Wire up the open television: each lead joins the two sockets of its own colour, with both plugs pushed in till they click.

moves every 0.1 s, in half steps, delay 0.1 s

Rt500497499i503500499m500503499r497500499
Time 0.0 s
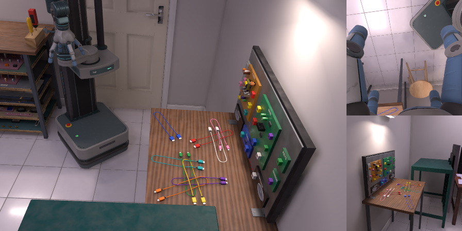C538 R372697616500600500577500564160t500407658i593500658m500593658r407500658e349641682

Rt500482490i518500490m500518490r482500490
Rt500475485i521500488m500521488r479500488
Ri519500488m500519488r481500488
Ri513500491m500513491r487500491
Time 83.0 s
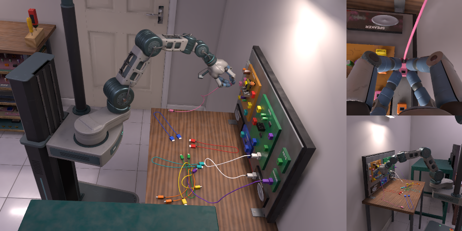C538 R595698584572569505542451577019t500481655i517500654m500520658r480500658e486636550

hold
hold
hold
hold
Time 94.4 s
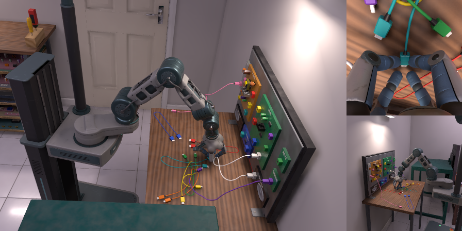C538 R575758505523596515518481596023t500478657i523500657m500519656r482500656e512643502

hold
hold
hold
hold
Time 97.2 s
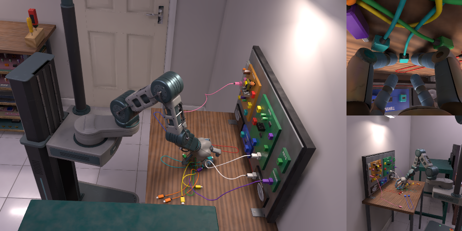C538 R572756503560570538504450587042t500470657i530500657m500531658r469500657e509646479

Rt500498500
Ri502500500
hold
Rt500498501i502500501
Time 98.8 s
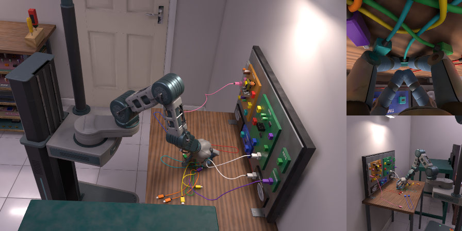C538 R571758503559571539503450587009t500480655i521500656m500508649r490500650e509647478

Rt500520489m500482488
R500506500
hold
hold
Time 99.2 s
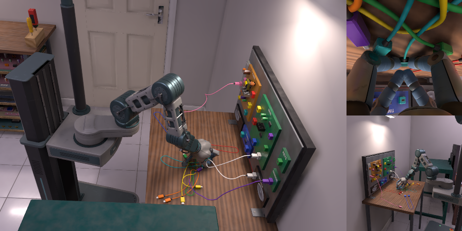C538 R571758503559571539503450587008t500480655i521500656m500508650r490500650e510647478

Rt500519489m500483488
hold
Rt500519490i469500480m500484489r517500489
hold
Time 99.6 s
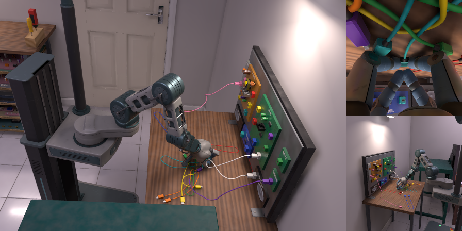C538 R571758503559571539503450587009t500480655i521500656m500508650r490500650e510647478

hold
hold
hold
hold
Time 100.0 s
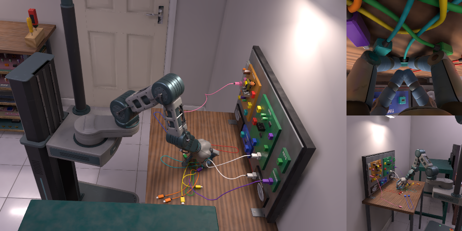C538 R571758503559571539503450587009t500480655i521500656m500508650r490500650e510647478

hold
Rt500517492i470500481m500512507r491500506
R500506500
Rr491500506
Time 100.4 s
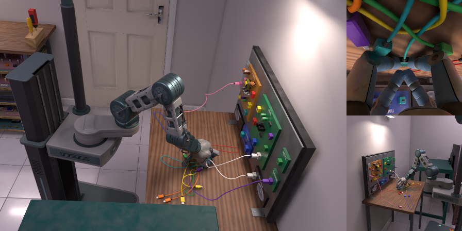C538 R571758503559571539503450587012t500480656i521500656m500511652r487500653e510647478

hold
hold
hold
hold
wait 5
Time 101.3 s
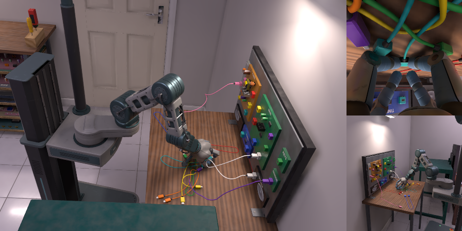C538 R571758503559571539503450586021t500480656i521500656m500519657r480500657e510647478

hold
hold
hold
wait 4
R500476503
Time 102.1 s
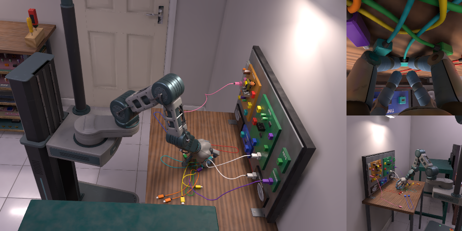C538 R571758503559571539503450586021t500480656i521500656m500519657r480500657e510647478

R500444506500504500500
R506422523501514496500
R511424542503526492500
R523446565503538489500
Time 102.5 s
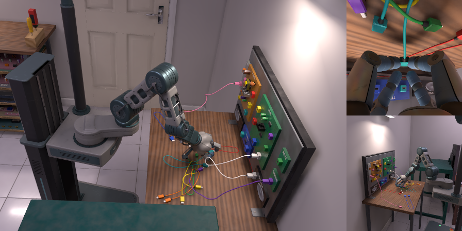C538 R572746506563569535508449586021t500479656i521500656m500519657r480500657e503640485

R528470579504548487500
R541486581504548487500
R555492572504544487500
R566494552503532489500
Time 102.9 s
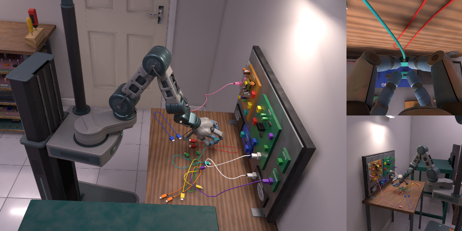C538 R579740521576563515530445578021t500479656i521500656m500519657r480500657e497635508

R571496534500520492500
R568498514499512496500
R558500507
R534500503
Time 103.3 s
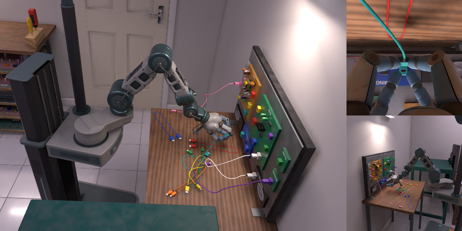C538 R592739527581559506537442573021t500479656i521500656m500519657r480500657e501640523

hold
R501500499
hold
hold
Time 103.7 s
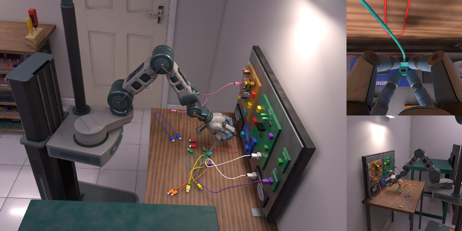C538 R596739527581559505537443573021t500479656i521500656m500519657r480500657e503641524

hold
hold
hold
R517490500
R531482500500502503500
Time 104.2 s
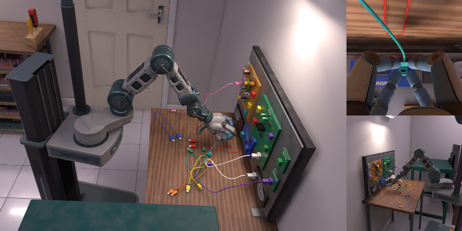C538 R596739527581559505537443573021t500479656i521500656m500519657r480500657e503641524

R534484500
R528492500
R518498499
R511500500
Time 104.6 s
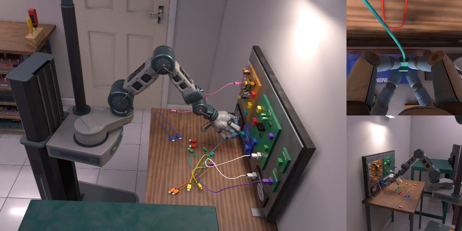C538 R602736527580560504539443573021t500479656i521500656m500519657r480500657e504642524

R507500501
R506500500
R507498499
R507496499
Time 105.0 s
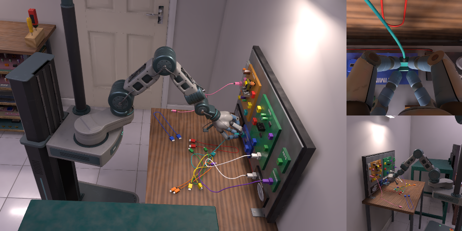C538 R604736527580560504539443573021t500479656i520500656m500519657r480500657e505643524

R506496500
R506496500
R506494500
R508492500
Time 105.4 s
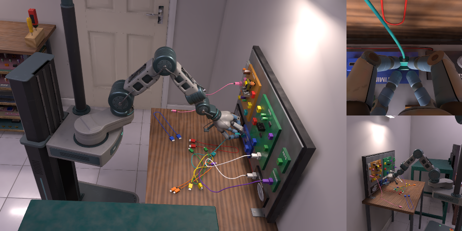C538 R605736527580560504539443573021t500479656i520500655m500519657r480500657e505643524

hold
R507496501
R510498501
R513498501
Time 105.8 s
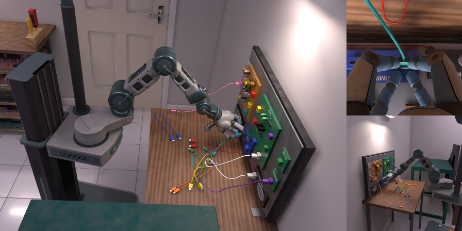C538 R606735527580560504539444573021t500479656i520500655m500519657r480500657e505643524

R517498500
R521498501
R524498501
R521500501
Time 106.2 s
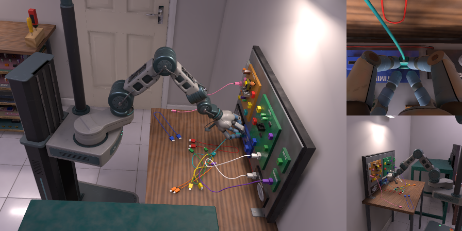C538 R606735527579561504539444573021t500479656i520500655m500519657r480500657e506643524

hold
hold
R507500501t500514494i477500487
R497502500t500505498i492500496
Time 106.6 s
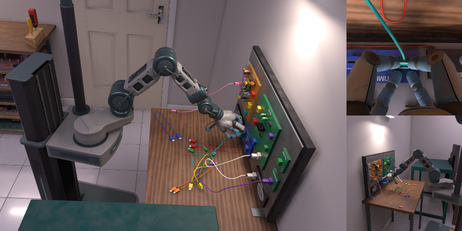C538 R607735527579561504540444573021t500479656i520500655m500519657r481500657e506644524

R496502501t500499500i501500500m500501500r499500500
R492502500t500497500i503500500m500504500r497500500
R470496499t500495500i504500500m500506500r494500500
R445484498t500492500i508500500m500510500r490500500
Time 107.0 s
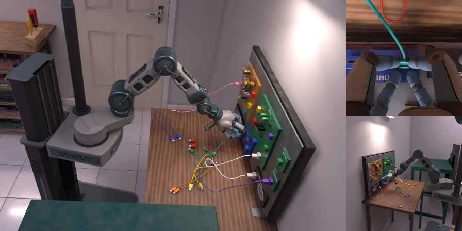C538 R607735527580560504539443573025t500477657i523500656m500520657r480500657e505643524

R428466498t500492500i509500500
R424456500499498501500t500496500i505500501
R425452493493492510500
R431452487490486518500i500500501
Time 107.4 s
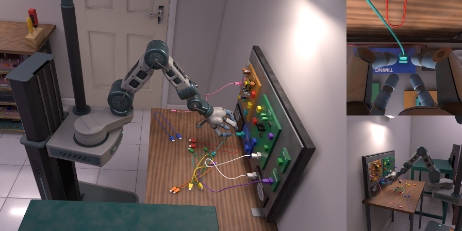C538 R595730527580560504538443573041t500469657i530500656m500529657r471500657e494635524

R453468476484478530500t500501501
R477488472480470537500t500500501e486490477
R492498469480464540500e513500473
R493496470482460538500e527504470
